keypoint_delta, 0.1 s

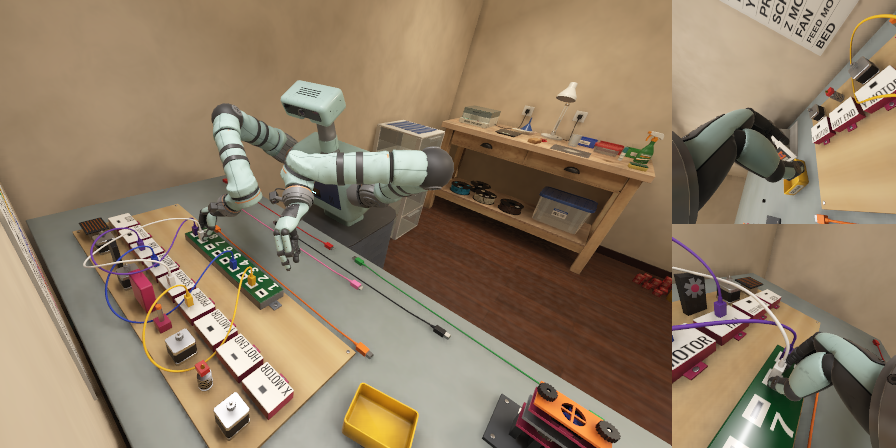R -321 519 728, -26 92 -28, -74 0 67, 3, tips 15 29 104, 14 50 105, 6 38 53. L -44 385 483, 25 90 -35, 29 28 92, 18, tips 13 -18 104, 13 -60 106, 6 -37 62. Base. Camera 565, 6 51 86, 99 -12 0

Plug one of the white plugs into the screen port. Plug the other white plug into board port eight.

R499505499497501504503501498t502530484i506469482m500500500 L499501499500499500500499500t500501500i499500500m500500499 B500500500
